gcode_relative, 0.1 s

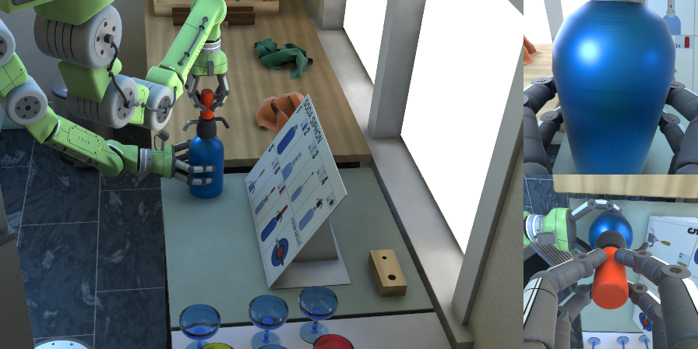R 545 -35 1011, 0 0 -100, 82 -57 0, 7, tips 19 -11 145, 18 11 145, -18 12 145, -18 -12 145. L 550 -37 827, 76 -64 -9, -64 -77 0, 82, tips 18 50 147, 18 -48 146, -18 -49 146, -18 49 146. Base. Camera -605 -1239 1997, 61 53 -58, 69 -73 5

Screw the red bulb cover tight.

T1 G91 G1 X0.0 Y0.0 Z0.0 A0.0 B0.0 C0.0 S27.9
T1 M100 (thumb) -0.1 -2.9 -0.1
T1 M100 (index) 0.0 3.4 0.0
T1 M100 (middle) 0.0 2.5 -0.2
T1 M100 (ring) 0.0 -2.6 0.1
T2 G91 G1 X0.0 Y0.0 Z0.0 A0.0 B0.0 C0.0 S66.4
